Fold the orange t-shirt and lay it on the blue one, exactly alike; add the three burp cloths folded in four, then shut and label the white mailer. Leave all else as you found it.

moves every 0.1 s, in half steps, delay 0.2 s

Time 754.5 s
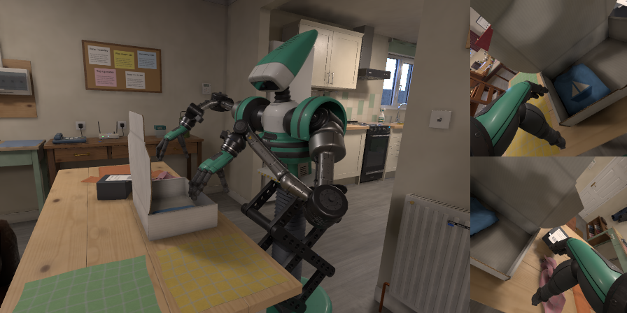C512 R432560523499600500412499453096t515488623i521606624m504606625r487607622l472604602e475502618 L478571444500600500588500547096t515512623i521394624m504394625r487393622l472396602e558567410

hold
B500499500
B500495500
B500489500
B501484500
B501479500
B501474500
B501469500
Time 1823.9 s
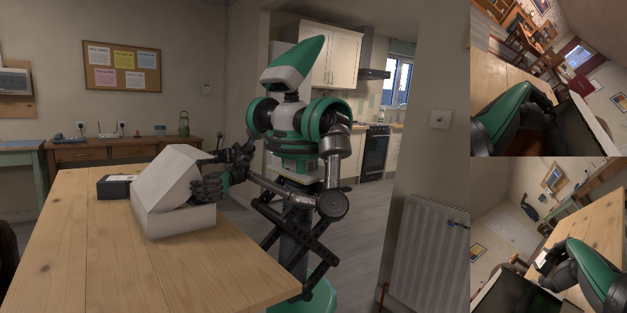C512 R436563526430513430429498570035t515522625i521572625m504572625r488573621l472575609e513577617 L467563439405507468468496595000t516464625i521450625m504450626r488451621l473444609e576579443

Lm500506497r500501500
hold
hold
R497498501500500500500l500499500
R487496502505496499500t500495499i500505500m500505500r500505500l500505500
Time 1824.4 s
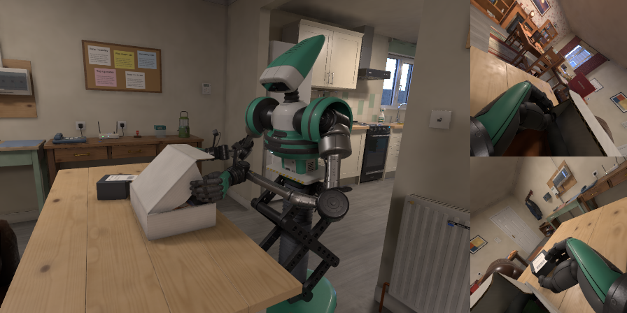C512 R433562529433518428426492567035t515522625i521572625m504572625r488573621l472575609e510570625 L467563439405507468468496595000t516464625i521450625m504450626r488451622l473444609e576579443

R477492503512492500500t500491499i500509500m500509500r500509500l501509500
R472490504516490500500i500509500
R471490506516490500500
R471488506518490501500i500502500r500502500
R469486505519490500500
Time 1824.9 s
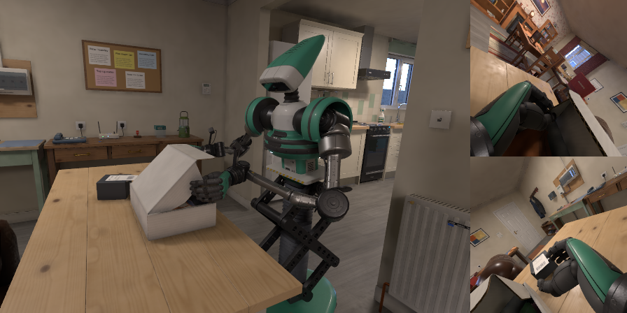C512 R428561530437525426423486562051t515514624i521580625m504580625r488581621l473583609e506567627 L467563439405507468468496595000t516464625i521450625m504450626r488451622l473444609e576579443

R470486503521488501500
R470486503521488501500e467448520
R472486504522488499500
R473484502523486500500
R476482502523486500500
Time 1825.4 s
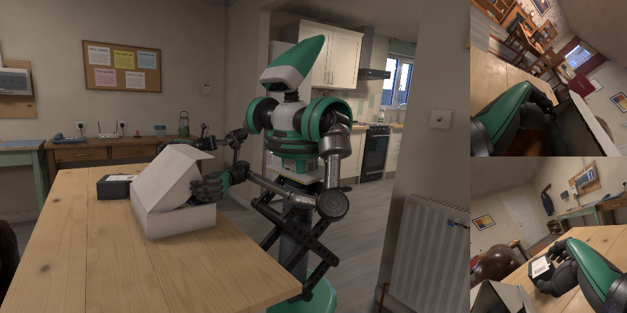C512 R421558531445538426417476549053t515513624i521581625m504581625r488582621l473583609e498555632 L467563439405507468468497595000t516464625i521450625m504450626r488451622l473444609e576579443

R481482500523486500500
R487480499525486501500
R490478497526486499500
R493476496526486499500
R493476496526484499500
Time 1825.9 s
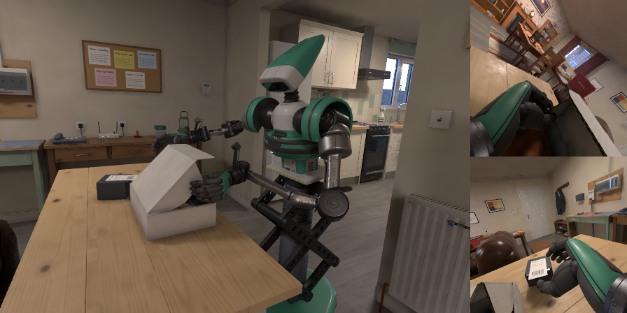C512 R416553531455555430411467531053t515513624i521581625m504581625r488582621l473583609e492541636 L467563439405507468468497595000t516464625i521450625m504450626r488451622l473444609e576579443

R494474494528484500500 Lt500490497r500502499
R495472492528484500500
R496472491528484500500
R497472489528484500500
R499472490528482500500
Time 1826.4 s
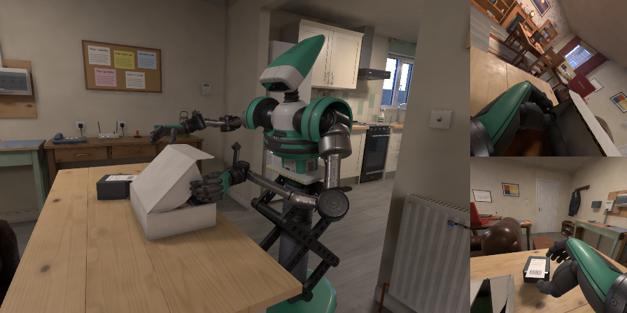C512 R415548530464571439408462511053t515513624i521581625m504581625r488582621l473583609e487533635 L467563439405507468468497595000t516464625i521450625m504450626r487451622l473444609e576579443

R500470488528482500500
R501470487529484502500
R502472485529484502500
R502476485529482499500
R505476484528482500500
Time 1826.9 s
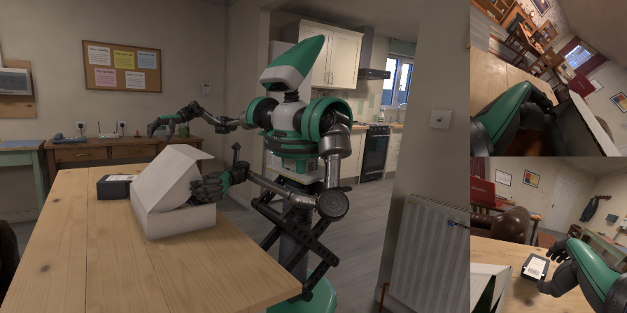C512 R415540527473586457409463484053t515513624i521581625m504581625r488582621l473583609e481535629 L467563439405507468468497595000t516464625i521450625m504450626r487451622l473444609e576579443

R511476481525484501500
R517478475521488501500
R531478465518490501500
R544480454516492500500
R553482443516492500500
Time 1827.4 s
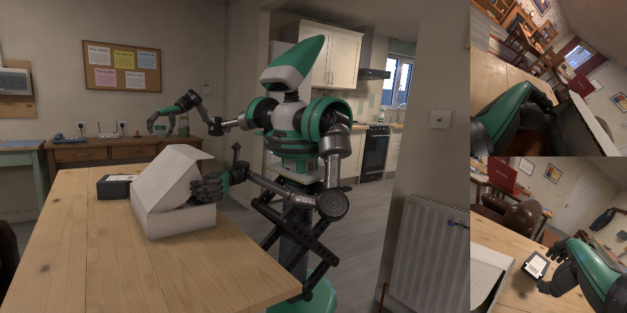C512 R419534522478594475412469463053t515513624i521581625m504581625r488582621l473583609e472536618 L467563439405507468468497595000t516464625i521450625m504450626r487451622l473444609e576579443

R555484440514492499500e468490429
R552488441512492500500
R548494445512494500500
R543500449507496500500
R536502452
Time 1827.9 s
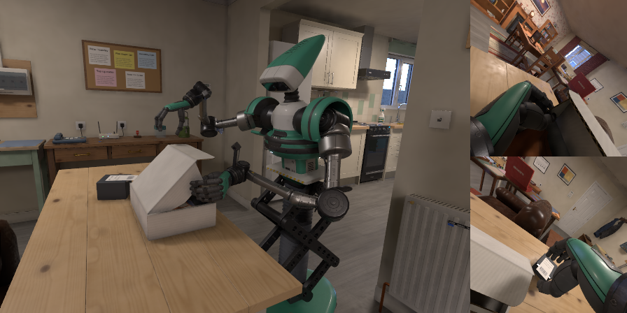C512 R433530507479597486415475453053t515513624i521581625m504581625r488582621l473583609e463535600 L467563439405507468468497595000t516464625i521450625m504450625r487451622l473444609e576579443

R534504455
R533504457
R531508456
R530510458
R527510460 Lt499489496r501503499
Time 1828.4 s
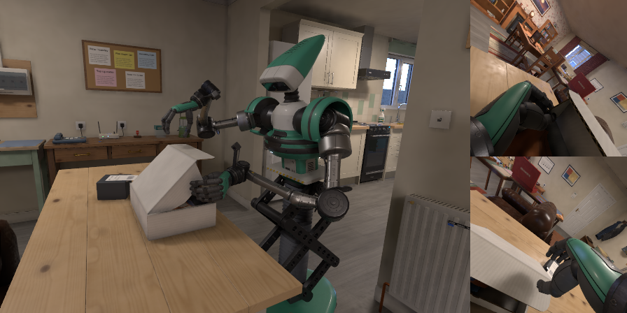C512 R443531494479597488416476452053t515513624i521581625m504581625r488582621l473583609e460534585 L467563439405507468468497595000t516464625i521450625m504450625r487451622l473444609e576579443

R525510463e499496467
R522512464
R520512468
R511506481
R503502495
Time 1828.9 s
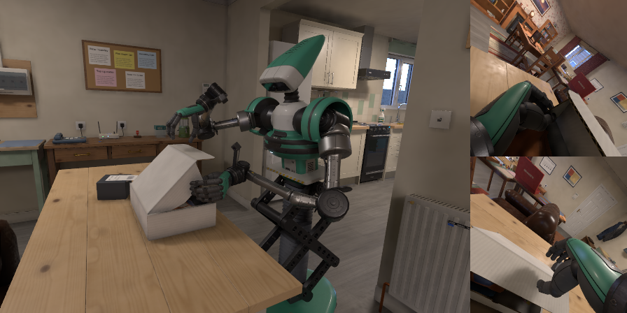C512 R450534483480597488416476451053t515513624i521581625m504581625r488582621l473583609e460534574 L467563439405507468468497595000t515464624i521450624m504450625r488452622l473444609e576579443

hold
hold
hold
R500504500
R500506500
R500508500
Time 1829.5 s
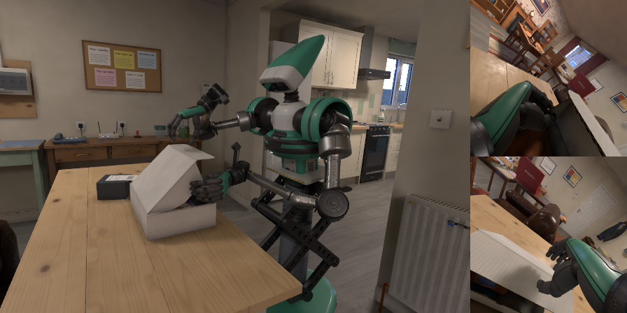C512 R451534482480597488416476451053t515513624i521581625m504581625r488582621l473583609e460535572 L467563439405507468468497595000t515465624i521450624m504451625r488452622l473444609e576579443

R500510500
R500512500
R498512499
R498512499
R500512500502500501500
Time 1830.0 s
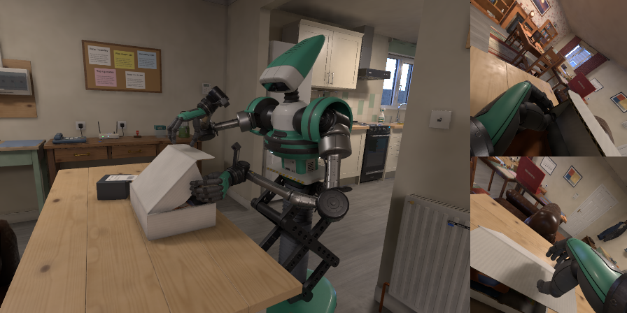C512 R451537482480597488416476451053t515513624i521581625m504581625r488582621l473583609e460536573 L467563439405507468468497595000t515465624i521450624m504451625r488452622l473444609e576579443

R500510500
R500508500
Rt500499501
hold
hold
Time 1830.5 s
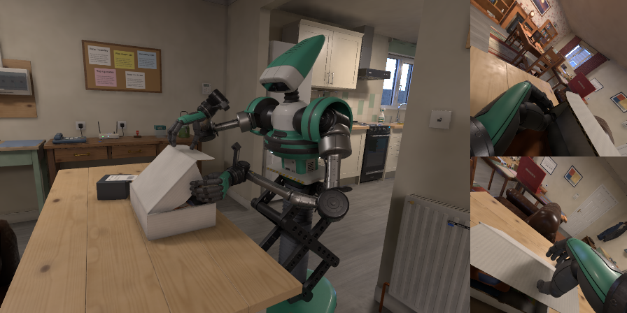C512 R451540482479597488416476451053t515513624i521581625m504581625r488582621l473583609e461537573 L467563439405507468468497595000t515465624i521450624m504451625r488452622l473444609e576579443

Rt499499500 Lt500489497m501504498
hold
R497502501
hold
hold
hold
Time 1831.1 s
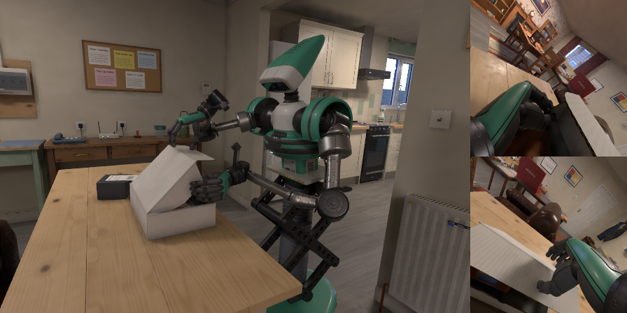C512 R450540481479597488416476451054t515512625i521581625m504581625r488582621l473583609e461537573 L467564439405507468468497595000t515465625i521451624m505450626r488452622l473444609e576579443

Lt500494498i500502499m500502499r500501499
Lt501500500i500501500m500501500r500501500
Lt500501500i500499500m500499500r500499500l500499500
Lt500502500i500498500m500498500r500498500l500498500
Lt500502500i500497500m500497500r500497500l500497500
Lt500503500i500497500m500497500r500497500l500496500
Rt501500500 Lt500507499i500489500m500487500r500488500l500492500
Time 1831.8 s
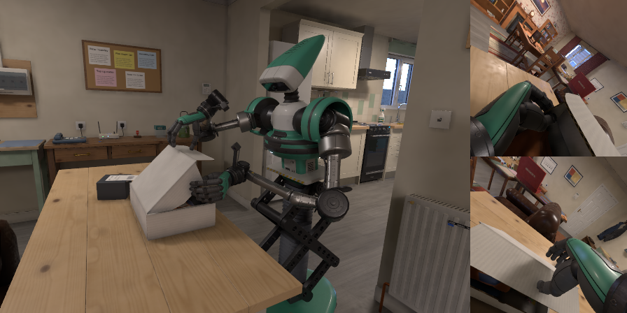C512 R450540482479597488416476451054t515512625i521581625m504581625r488582621l473583609e461537573 L467564439405507468468496595003t515467625i521449625m505448626r488450622l473443609e576579443

Lt500511500i500484501m500482499r499476501l499488500
Lt500511500i500483501m500482499r500480499l499487500
Lt500506500m500490499r501489499l500491500
Lr501498499
Lr500501500
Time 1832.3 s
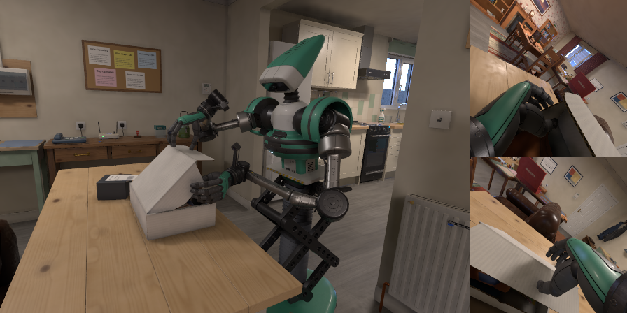C512 R450540482479597488416476451054t515512624i521581625m504581625r488582621l473583609e461537573 L466564439405507468468496595033t515478625i521431626m505429625r487427622l472428609e576579443

Li500499500
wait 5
Rt500500499 L515498507
L540496519
L555496524
L555494522
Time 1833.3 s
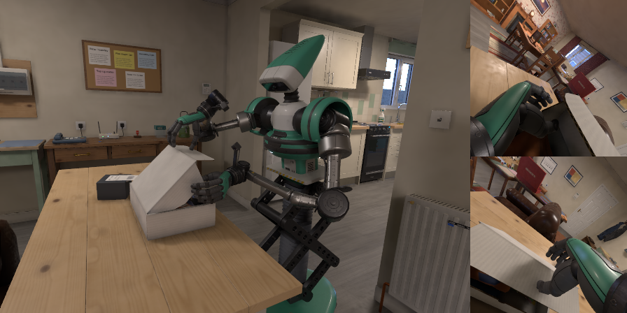C512 R450540482479597488416476451054t515512624i521581625m504581625r488582621l473583609e461537573 L468563440405507468468496595036t515479624i521428626m505428625r487427622l472426609e577580443

L547494515
Rt501500501 L538496507e538502507
L528496496e536500506
L520496486498504496500e531492491
L517494475498506492500e532480475
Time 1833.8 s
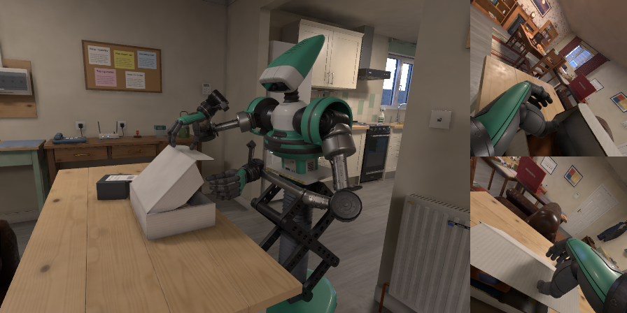C512 R450540482479597488416476451054t515512624i521581625m504581625r488582621l473583609e461537573 L481562444405507469468496595036t515479624i521428626m505428625r487428622l472426609e588580443

L518496462497508489500e537468462
L519494453496510488500e544456454
L520496447496510488500e548450456
L516496458496506491500e540462473
Rt499500500 L507498481
